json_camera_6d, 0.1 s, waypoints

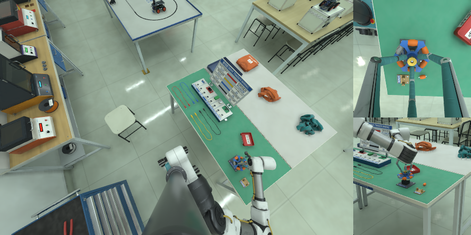R 555 388 1000, 0 36 93, 100 -5 2, 34, tips 0 -23 199, 21 12 199, -21 12 199. Base. Camera 1184, 0 -37 -93
{"arm": {"position": [0.555, 0.388, 1.000], "rotation": [-0.052, -0.930, 0.363, 0.999, -0.049, 0.018], "gripper": 0.034, "thumb": [0.000, -0.023, 0.199], "index": [0.021, 0.012, 0.199], "middle": [-0.021, 0.012, 0.199]}, "base": [0.000, 0.000, 0.000]}

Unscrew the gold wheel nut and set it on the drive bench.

{"arm": {"position": [0.555, 0.387, 0.999], "rotation": [0.538, -0.786, 0.304, 0.843, 0.501, -0.196], "gripper": 0.034, "thumb": [0.000, -0.023, 0.199], "index": [0.021, 0.012, 0.199], "middle": [-0.021, 0.012, 0.199]}, "base": [0.000, 0.000, 0.000]}
